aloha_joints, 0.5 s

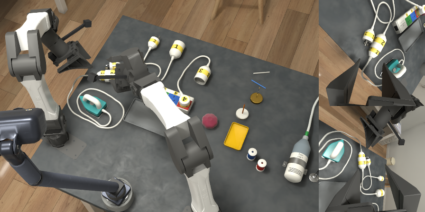R joints 60 21 88 18 87 105, 298 217 189, 35 72 -61, 52 39 76, 68. L joints -36 9 112 73 63 103, 338 361 89, 10 -50 -86, -62 -71 34, 61. Camera -251 -406 1346, 39 31 -87, 54 -84 -5
[-0.636, 0.151, 1.963, 1.276, 1.093, 1.796, 0.81, 1.047, 0.374, 1.535, 0.313, 1.516, 1.833, 0.91]

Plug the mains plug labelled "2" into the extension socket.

[-0.705, 0.061, 1.962, 1.443, 1.113, 1.702, 0.81, 1.047, 0.374, 1.535, 0.313, 1.516, 1.833, 0.91]
